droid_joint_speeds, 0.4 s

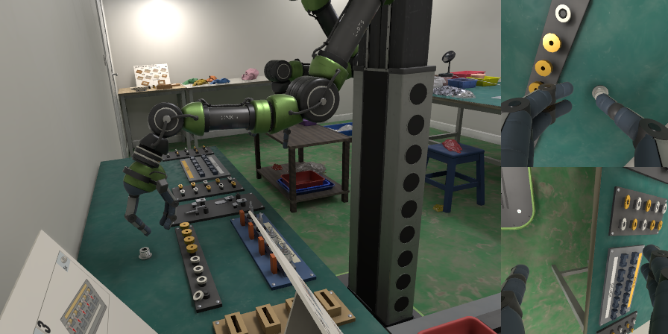R joints -8 -46 143 0 -109 0, 226 -201 122, 47 6 -88, 87 12 47, 126, tips 0 -75 146, 12 74 147, -12 74 147. L joints -2 26 68 -14 -60 -156, 676 215 75, -6 -2 -100, 95 31 -7, 26, tips 0 22 146, 12 -21 147, -12 -22 146. Torso joints 702. Base. Camera 706 1007 450, -30 -90 -31, -94 33 -6

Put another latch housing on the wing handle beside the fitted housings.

[0.00, -0.01, 0.00, 0.00, 0.00, 0.00, 0.00, 0.000, 0.000, 0.000, 0.000, 0.000, 0.000, 0.000, 0.000, 0.000, -0.03, 0.26, -0.66, -0.01, 0.41, -0.01, 0.79, 0.000, 0.000, 0.000, 0.000, 0.000, 0.000, 0.000, 0.000, 0.000, 0.000, 0.000, 0.000, 0.000]
